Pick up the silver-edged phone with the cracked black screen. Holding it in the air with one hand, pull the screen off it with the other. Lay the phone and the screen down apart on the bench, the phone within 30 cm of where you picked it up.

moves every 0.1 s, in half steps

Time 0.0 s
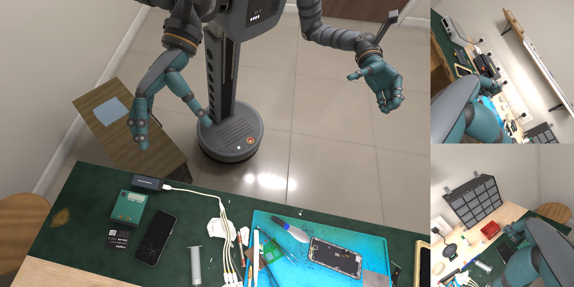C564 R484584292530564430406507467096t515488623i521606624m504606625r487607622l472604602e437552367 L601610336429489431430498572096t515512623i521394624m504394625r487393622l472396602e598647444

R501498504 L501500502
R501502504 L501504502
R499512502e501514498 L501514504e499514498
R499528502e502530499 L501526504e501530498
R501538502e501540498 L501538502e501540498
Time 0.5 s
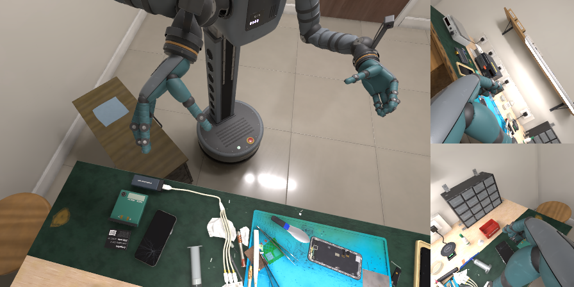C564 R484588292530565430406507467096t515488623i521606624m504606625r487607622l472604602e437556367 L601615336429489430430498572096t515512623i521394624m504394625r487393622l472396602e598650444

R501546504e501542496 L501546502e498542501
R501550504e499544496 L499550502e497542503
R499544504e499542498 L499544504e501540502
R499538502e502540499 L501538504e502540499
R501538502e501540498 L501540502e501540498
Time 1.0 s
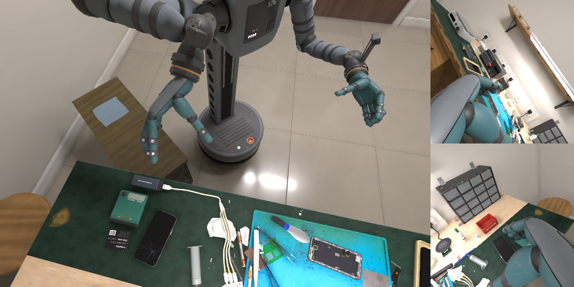C564 R484601292530564430406507467096t515488623i521606624m504606625r487607622l472604602e436568367 L601628336429489430430498572096t515512623i521394624m504394625r487393622l472396602e597661444

R501540504e501540498 L501540502e499540498
R499538504e502538499 L501538502e499540498
R499536502e502538499 L501538504e501540498
R501538502e501540498 L501538504e502540499
R501538502e501540498 L501538502e502540499
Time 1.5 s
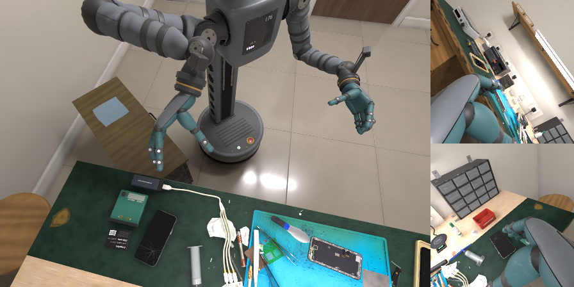C564 R484612292530564430406507467096t515488623i521606624m504606625r487607622l472604602e437579367 L601639336429489430430498572096t515512623i521394624m504394625r487393622l472396602e597673444

R501536504e502538499 L501536502e501540498
R499526504e502536501 L501528502e505540495
R499512504e502522501 L501512502e503524495
hold
R501498502
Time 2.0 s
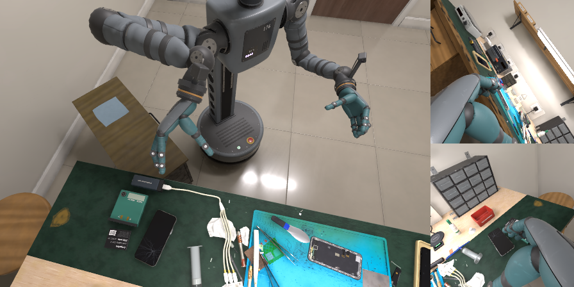C564 R484617292530564429406507467096t515488623i521606624m504606625r487607622l472604602e437586367 L601644336429489430430499572096t515512623i521394624m504394625r487393622l472396602e598680443

hold
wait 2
Lm500502500
Li498500500m500519499r500511501l500502501
Li496500500m500544485r500542494l502524507
Li495500500m502556462r502564467l506554496
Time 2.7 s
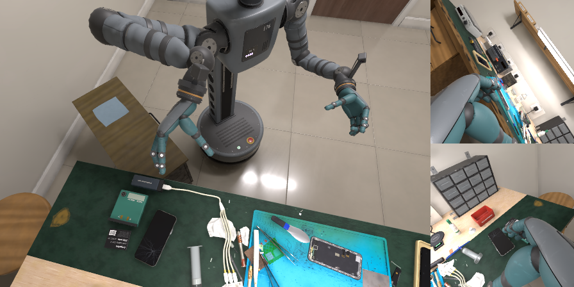C564 R484617292530565430406507467096t515488623i521606624m504606625r487607622l472604602e437586367 L601644336429489431430498572087t515512623i518395624m504427618r487421620l473410608e598680443

Lm502542456r503552448l507562468
Li498500500m502519468r502525456l504539454
Ll502512462
Lm500501494r500500495
Lm500500495r500499495l501499494
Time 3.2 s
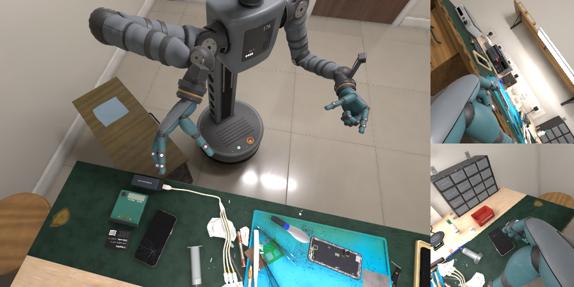C564 R484617292530565430406507467096t515488623i521606624m504606625r487607622l472604602e437586367 L601644336429489431430498572072t515512623i516395624m506457577r490461570l479461561e598680443

Rm500498500 Lr500500498l500500498
Ri498500500m500481499r500489501l500498501 Lr500500498
Ri496500500m500456485r500458494l502476507 Lr500500498
Ri495500500m502444462r502436467l506446496 Lr500500498
Rm502458456r503448447l507438468
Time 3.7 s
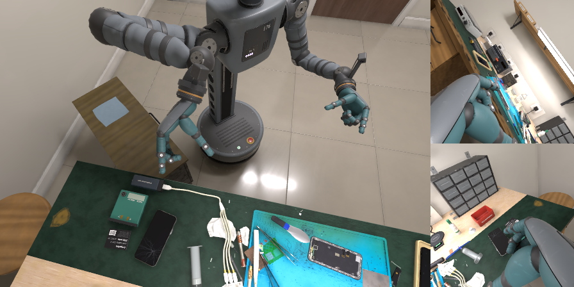C564 R484617292530565430406507467081t515488623i517606624m504562610r488564615l474578609e437586367 L601644336429489431430498572072t515512623i516395624m506456574r490460567l478461560e598680443

Ri498500500m502481468r502475456l504461454 Lr500500499
Rl502488462
Rm500499493
Ri500499500m500500495r500501495l501501494
R497506497500504500500t500506501i499494501l500500498 L496500501501502502500t500494501i500505501
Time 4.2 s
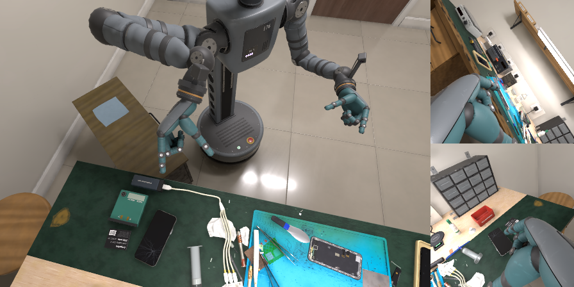C564 R484617292530565430406507467072t515488623i516605624m506543576r490539570l479539561e437586367 L601644336429489431430498572072t515512623i516395624m506456574r490460566l478461560e598680443

R495516489502508501500t500508501i499493501 L487500499504504507500t500492502i500508502
R493522481504512501500t500519503i500483503m500500498r500500497l500500499 L481502497508506512500t500482504i500517504m500500499r500499499l501500499
R490524480504514501500t500503500i500496500m501500500r500500499l501500500 L474502495509510516500t500497500i500504500m501500500r500499500l501500500
R490524480502514501500t500509501i500491501 L465502493512512521500t500491501i500509501l500500499
R490522480502514501500t501518500i501482500m500500498r500501498l500500498 L458502491515514525500t501477500i501524500m500500497r500500498l500500498
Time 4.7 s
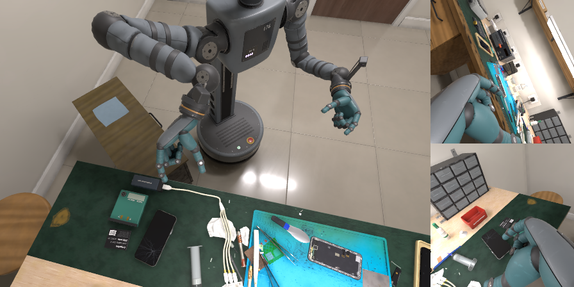C564 R481624286520567429402507479050t515502625i515590626m507544574r490540566l479539559e441585361 L593645334425484436438481576050t515498626i516409627m507457574r490459566l479461559e597681441

R490522480504514501500t500497499i500504499m499500500r500500501l500500501 L456500490516516527500t500503499i500497499m499500500r500500501l500500501
R491524482504514501500r500500501l500500501 L453502488516516527500t500498500i500502500r500501500l501500500
R491522484504516501500m500500502l500500501 L454504490516516527500t499503498i499495498m500500502r500500501l500500501
R491522484505516503500 L456502490516516527500t499501498i499498498
R493522483505514503500i500501500 L456502490516516527500t500508499i500491499
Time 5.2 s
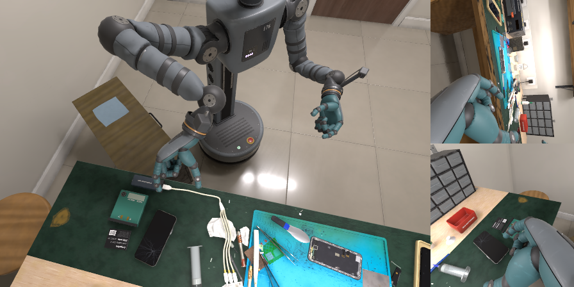C564 R478630281510571430400506493057t515498624i515596625m506544574r490540566l478539560e447583354 L582645331422474443457457579041t515492625i515415626m506457574r490460566l479461559e595682435

R494522485504514501500 L454504490516516527500t500511499i500489499
R494522485504514501500 L454502490516516527500i500493500
R494520485504514501500 L454502490516516527500
R494520487504514501500 L454504490516516527500t500501500e503496482
R494522487504514501500 L456502490516516527500e508494483
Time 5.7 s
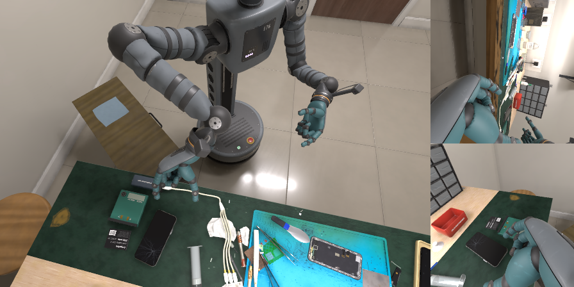C564 R476638275498574433400505508057t515498624i515596625m506544574r490540566l478539560e454582347 L567646328422461451486435574057t515502624i515404626m506456574r490460566l478461559e592682429

R496522487504514501500 L456502490516516527500e503496481
R496520487504514501500 L454502490516516529500e505496480
R497518488502514501500 L456502492513514525500e510494485
R497520488503514503500 L463504494512514521500e513492486
R497520488505514503500 L470502496511512518500e506492486
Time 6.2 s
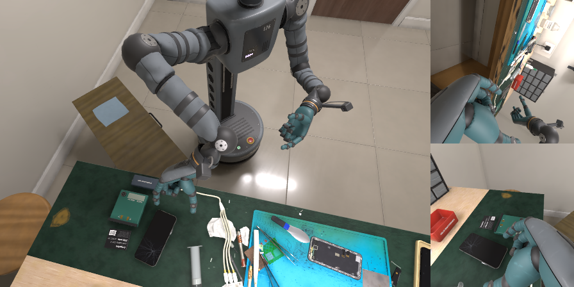C564 R474644271488577437403503522057t515498624i515596625m506544574r490540566l478539560e462583341 L555646325426449455513425564057t515502624i515404626m506456574r490460566l478461559e594680425

R497520488504514501500 L476500496508508514500e498498486
R498512494502510499500 L485500498505504509500e495500491
R500504500 Le496500495
R501498504500500500500
hold
hold
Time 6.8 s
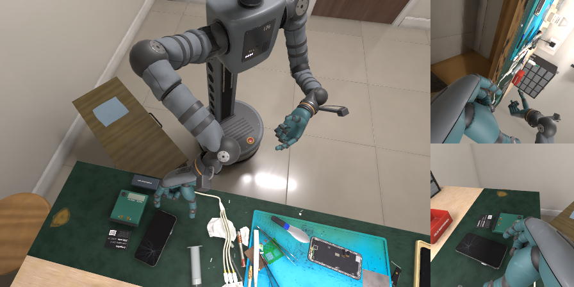C564 R474647270484578440404502528057t515498624i515596625m506544574r490540566l478539560e467585338 L553646325428447456519423561057t515502624i515404626m506456574r490460566l478461559e593680423

hold
hold
R499496504 L501498504
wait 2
R498500501t500502500i500498500 L501500504
R487508489502502499500t500507500i500494500
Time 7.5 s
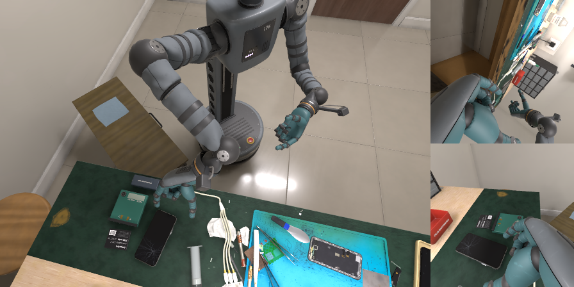C564 R474647270484578439404502528057t515498624i515595625m506544574r490540566l478539560e466585338 L553646325428447456518423561057t515502624i515404626m506456574r490460566l478461559e593680423

R475518478504504501500i500494500
R469524469506506500500t500506500i500494500
R466528466506506498500t500506501i500494501m500500499r500500499
R464528467506506498500t500515500i501485500m500500497r500500497l501500498
R464530469506506500500t500501500i500499500m500499500r500500499l501500500
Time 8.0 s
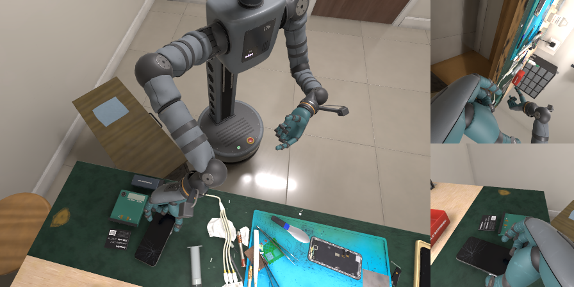C564 R465654261482582445406501533040t515509625i515584626m506544573r490540565l478539559e469590333 L553646325428447455518423561057t515502624i515404626m506456574r490460566l478461559e593680424

R466532468504506501500m500500501r500500501
R471536471504506499500l500500501
R478538479504504499500
R487538489i500501500
R495526497
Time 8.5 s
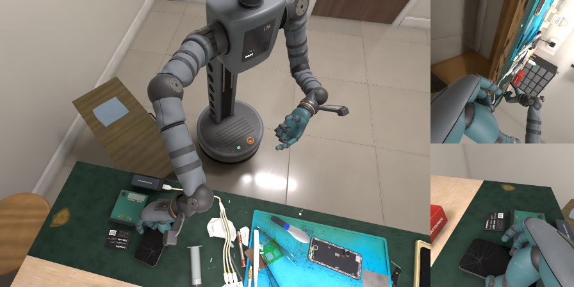C564 R457665254480584450407500537043t515507624i515586625m506544574r490540566l479539559e473600328 L553646325428447455518423561057t515502624i515404626m506456574r490460566l478461559e594680424

R499514502
hold
R499502504500502500500
Rt499501500
hold
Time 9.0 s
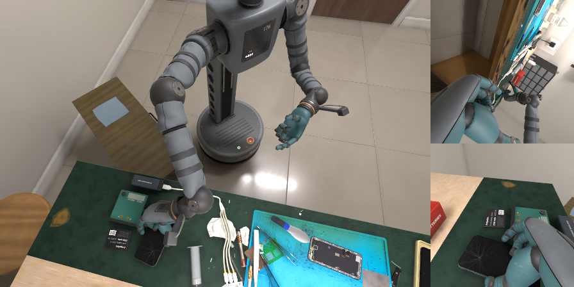C564 R457667254480584449407500538045t516505624i515587625m506544574r490540566l479539559e474601327 L553646325428447455518423561057t515502624i515404626m506456574r490460566l478461559e593680424

Rt499501500i500497500
Ri500492500
Ri500488500
Ri500496500
Rt500509501i501496500m500500499r500500499
Rt500517500i501490499m500500497r500500497l500500497
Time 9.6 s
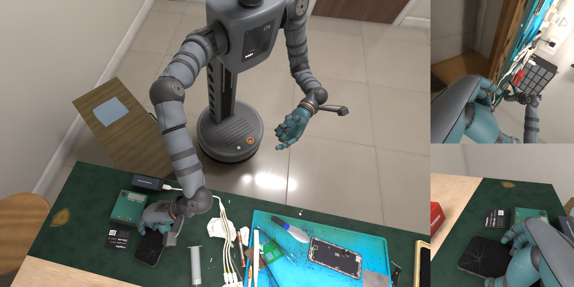C564 R457667254479584449408500538044t516504624i515582626m506544574r490540566l479539559e474601327 L553646325428447456518423562057t515502624i515404626m506456574r490460566l478461559e593680424

Rt500522499i501485498l501500497
Rt500519499i501484498m500500497r500500497
Rm500500497r500500497l501501498
Ri501488498m500500497l501500498
Rt499513498i501487498m500500497r500500497l500500498
Rt499514498i501486498m500500497r500500497l500500498
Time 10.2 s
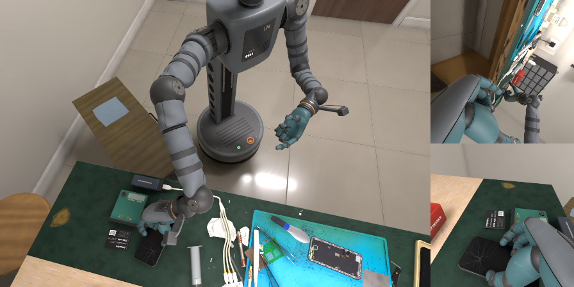C564 R457666254479584449407500538031t518514625i516576625m506544569r490540561l479540555e474601327 L553646325428447456518423562057t515502624i515404626m506456574r490460566l478461559e593680423

Rt499516498i501485498m500500497l500500498
Rt499517497i501484497m500500497r500501498l500501498
Rt499518497i501483497m500501498 L499498502e532486502
Rt499519497i501482496l500501499 Le563470503
Rt499520497i501481496r500502499 Le569462501
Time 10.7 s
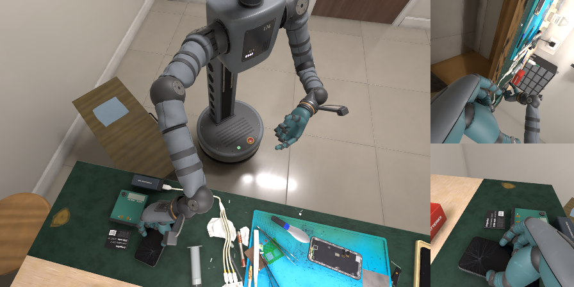C564 R457666254479584449407500538032t518514625i517576625m506544565r490541558l479540552e474601327 L553646325428447456518423562057t515502624i515404626m506456574r490460566l478461559e600677424

Rt499522496i501479495 Le564458499
Rt499523496i501478495 Le559454496
Rt499524495 Le554452493
Rt500525495i502476494m500500499 Le547452491
Rt500526495i502475494 Le540454489
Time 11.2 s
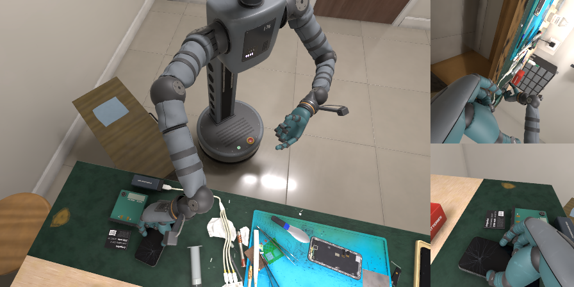C564 R457666254479583449407500538032t517514625i516576625m506545564r490542557l478541552e474601327 L553646325428447455519423562057t515502624i515404626m506456574r490460566l478461559e616664423

Rt500527494i502474493r499501499l500501499 Le534456488
Le528460488
Lt500498500e521464488
R499504502 L494500500503502503500t500495500i500506500
R499500502 L487500499504506507500t500495500i500510500
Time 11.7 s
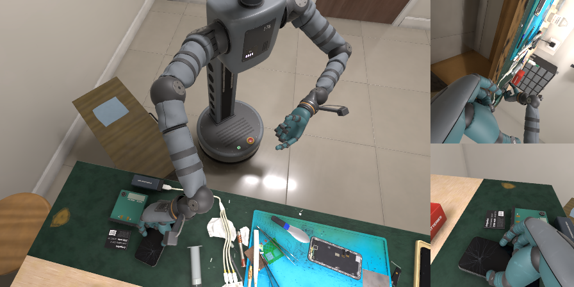C564 R457666254479584449407500538032t517514625i516576625m506545564r490543556l478542551e474601327 L553646325428447455519423561054t515500624i515405626m506456574r490460566l478461559e623655420

R499486502 L477500498508508512500t500495500i500504500
R499470504 L470500496509510516500t500495500i500504500
R505450509499498498500 L461502494512512521500t500495500i500503500
R511436518499496496500 L455502494515514525500t500495500i500505500
R519428530500494494500e468462526 L452502493516516527500t500499500i500499500e460526470
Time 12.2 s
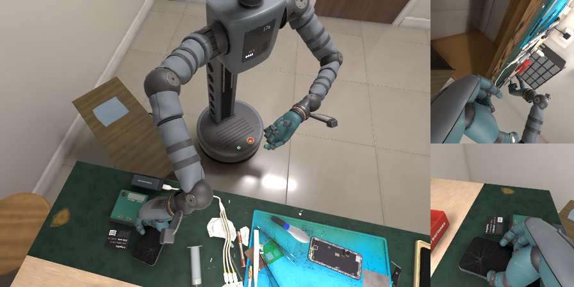C564 R458657255482584449407502536032t516514625i516576625m506545564r490543556l478542551e471595330 L543647323434439456539422549042t515493624i515414626m506456574r490460566l478461559e616662415

R529426544501490489500 L454500490516516529500t500495500i500504500
R536432554500486485500 L454502490516516527500t500500501i500499500
R540440561500486484500 L452502493516516527500t500501500
R543446565501484481500 L452502491516516529500t500502500i500498500
R546452566501484481500 L452502491516516527500
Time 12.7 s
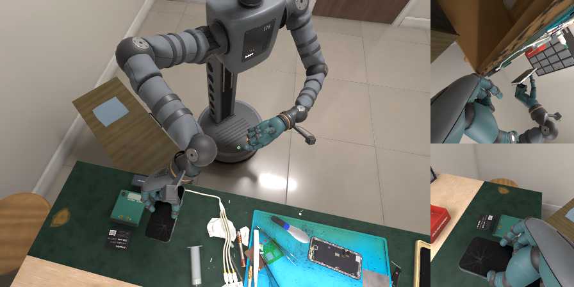C564 R469639269500585448404515524032t516514625i516576625m506545564r490543556l478542551e457585343 L530647319445430456566430529042t515492625i515414626m506456574r490460566l478461559e603669409

R548460568501486483500 L452502491516516527500
R549464571501486483500 L452502491518516526500
R552470575501486483500 L454502492516514527500
R554478574502486485500e476508519 L457502493515514525500e455506479
R555484576502488485500 L463502494512512521500e469496478
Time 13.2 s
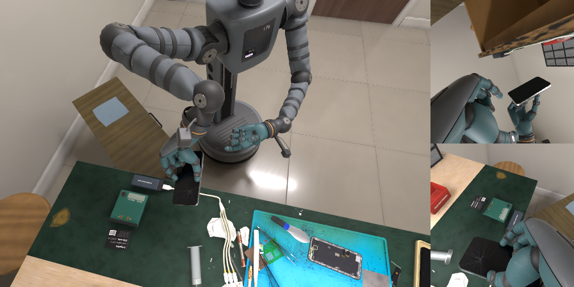C564 R484630288521584450405530511032t516514625i516576625m506545564r490543556l478542551e448585352 L517647317456424451584447507042t515492625i515414626m506456574r490460566l478461559e588673403

R555490576503490487500 L472500495509510516500e478492479
R556496574501490489500 L479500500507508510500e483494484
R553500572501492489500 L485500500506504507500e489496489
R547502564502494491500 L494500500503502503500e494496493
R540502553502494493500 L499498502
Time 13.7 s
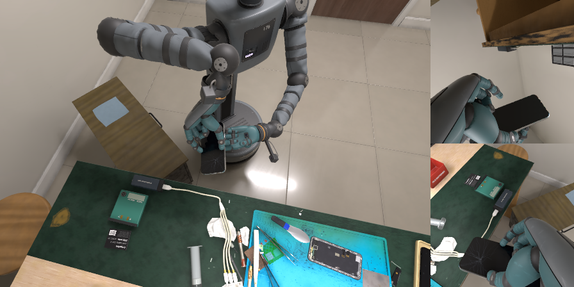C564 R497629306532582452408539503032t516514625i516576625m506545564r490543556l478542551e447583355 L512648315461423449589455499042t515492625i515414626m506456574r490460566l478461559e584671400

R530502541503496495500
R521502529501498496500
R513500517
hold
R501498504
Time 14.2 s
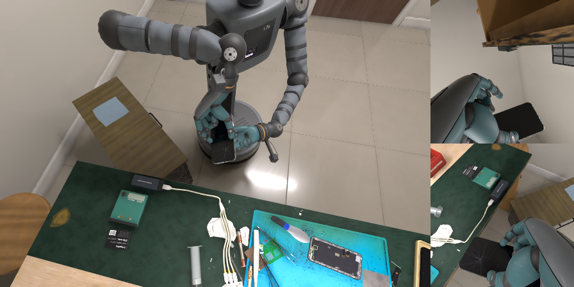C564 R504630314536581453409542502032t516514625i516576625m506545564r490543556l478542551e448580355 L512648315461423449589455499042t515492625i515414626m506456574r490460566l478461559e584671400

hold
L501498502
L496490501
L492478502e507488488
L490472501498500501500e508484485
L490472501e503488487
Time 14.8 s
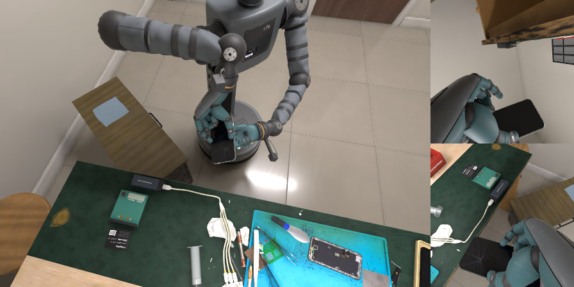C564 R504630314536581454409542502032t516514625i516576625m506545564r490543556l478542551e448580355 L511644315461423449589455499042t515492625i515414626m506456574r490460566l478461559e586669398

L488470501e499490488
L488470501500498500500e499490488
L490476501e499490490
L494484502
L499490502
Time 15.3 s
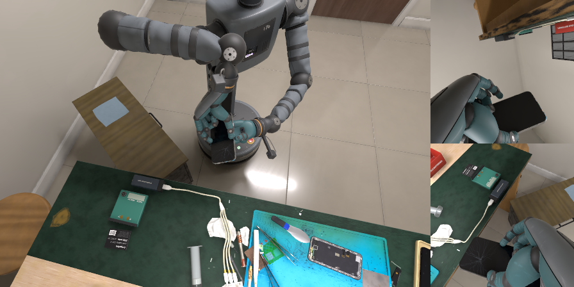C564 R504630314536581454409542502032t516514625i516576625m506545564r490543556l478542551e448580355 L508637314462423449589455500042t515492625i515414626m506456574r490460566l478461559e586667395

hold
hold
hold
Lt500494500i500506500
L499498502t500489500i500511500
Lt500501500i500511500
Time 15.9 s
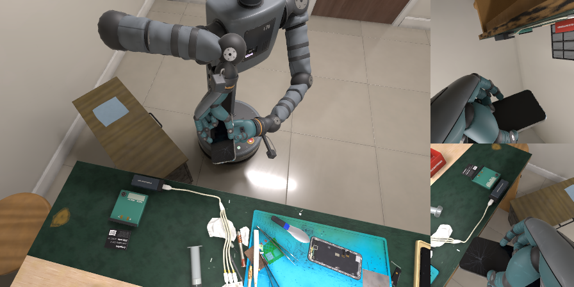C564 R504630314536581454409542502031t516514625i516576625m506545564r490543556l478542551e448580355 L508637314462423449589455500039t515491625i515417626m506456574r490460566l478461559e586667395

Li500511500
Lt499497499i500505499
Lt500487499i501510498m500500497r500500497l501499498
Lt500480497i502516496
Lm500500497r500500497l501499497
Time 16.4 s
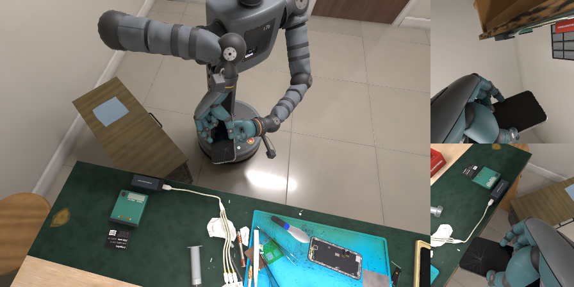C564 R504630314537581453409542502032t517514625i515576625m506545564r490543556l478542551e448580355 L507637314462423449589455500032t516487624i515422626m506456572r490460564l479460558e586667395

Lt500483498m500500497r500500497
Lm500500497l500500498
Lm500500497r500500497l500500498
L501498502m500500497r500500497l500500498
hold
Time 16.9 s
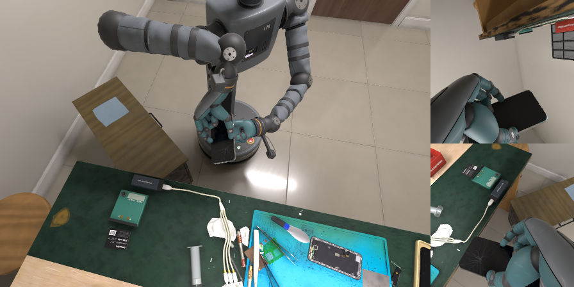C564 R504630314537581454409542502032t517514625i515576625m506545564r490543556l478542551e448580355 L507637314462423449590456500032t516486624i515422626m506456567r490460559l479460554e586667395

Lm500500497r500499497l500499498
hold
Lm500500497l500499498
hold
L501496502m500499498r500499499
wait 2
Rt501533492i504469491m500500499r500500499 Lt500477496i502524495r499499500
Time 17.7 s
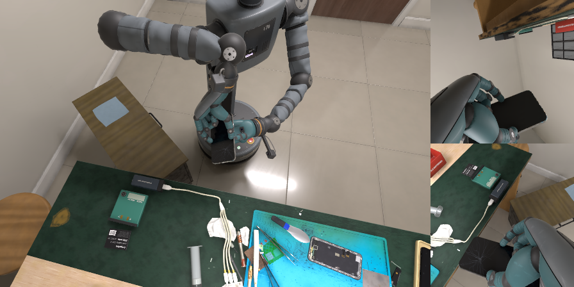C564 R504630314537581453409542502032t517514625i516576625m506545564r490543556l478542551e448580355 L507637314462423449590455500033t516486624i515422626m506455563r490458556l478459551e585667395

Rt501535491i504467490 Lt502467492i504533490
Li504534490
R501498502i503467489 Lr500499499
R501496502 Lt501466491
Li503534489
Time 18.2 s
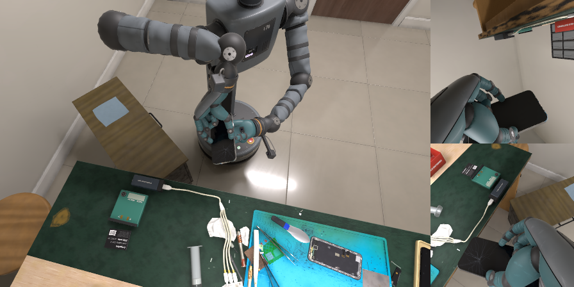C564 R504629314537581454409542502031t518514625i518575626m506545563r490543556l478542551e448580355 L507637314462423449590456500032t516486625i516422626m506455563r490457556l478459551e585667395

R499496502
R499496502
R499496502
R498494501
R498492501
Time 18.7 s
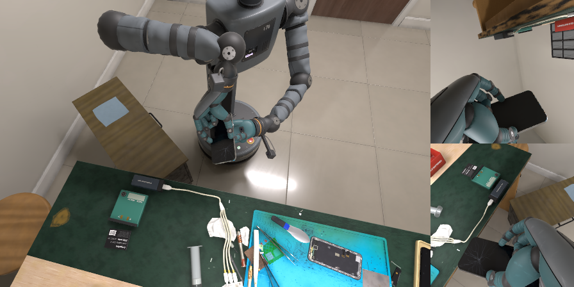C564 R503629314537581454409542502031t517514625i518575626m506545563r490543556l478542551e448580355 L507636314462423449590456500032t516486625i516422626m506455563r490457556l478459551e585667395

hold
R499494502
R499494502
R499494502
R497494503
